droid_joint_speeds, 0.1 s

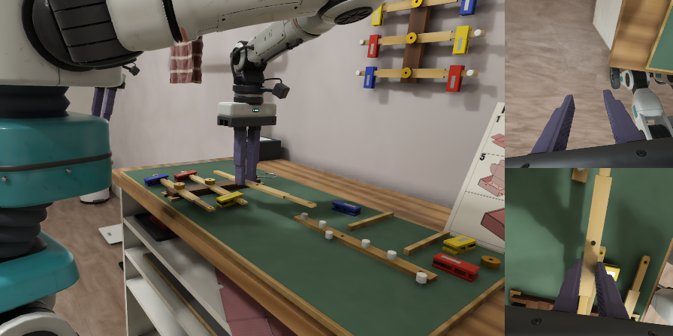R joints 108 44 -114 116 -82 75 168, 400 -183 76, -1 -1 -100, -99 17 1, 20. L joints 93 71 -86 99 99 -109 -148, 378 406 140, -24 -1 -97, 5 -100 0, 45. Torso joints 341. Base. Camera -180 -663 279, 76 61 -23, 63 -78 4

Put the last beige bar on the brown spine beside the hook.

[-0.23, -0.85, 0.19, -0.88, 0.16, 0.02, -0.04, 1.00, 0.00, 0.00, 0.00, -0.01, 0.00, 0.00, -0.01, 0.65, 0.000, 0.000, 0.000, 0.00]
